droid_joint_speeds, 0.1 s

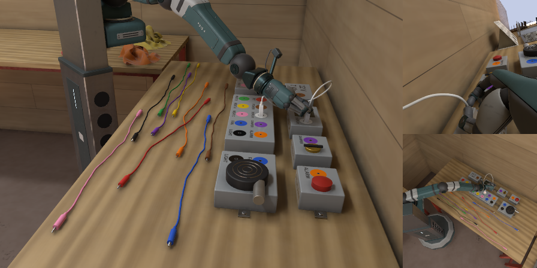R joints 84 81 44 -13 72, 194 -862 78, 65 -61 -47, -68 -73 0, 0, tips 18 36 106, 20 51 107, 7 44 63. Torso joints 681. Base. Camera -600 -1399 481, 54 70 -46, 79 -61 0

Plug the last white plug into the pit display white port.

[0.00, 0.03, -0.04, 0.01, 0.00, 1.00, 0.000, 0.000, 0.000, 0.000, 0.000, 0.000, 0.000, 0.000, 0.000, 0.000, 0.000, 0.000, 0.00]
